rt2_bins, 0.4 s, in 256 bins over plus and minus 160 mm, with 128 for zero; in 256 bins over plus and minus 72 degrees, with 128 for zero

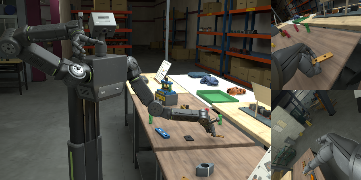R 382 -365 642, 96 14 -24, 6 -95 -30, 81, tips 13 -10 103, 18 89 104, 3 90 105, -11 90 102, -24 88 86. L 521 545 29, 36 14 -92, 36 -93 0, 6, tips 15 -25 91, 15 -50 92, 5 -37 55, -8 -33 49, -18 -33 44. Base. Camera 1108 -1033 714, -60 76 -23, 79 62 0

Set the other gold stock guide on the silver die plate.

0 127 127 128 128 128 128 0 128 128 128 128 128 128 128 128 128 128 128 128 128 128 128 64 141 152 129 125 133 255 128 123 125 129 132 125 128 128 127 127 127 127 128 127 128 128 128 128
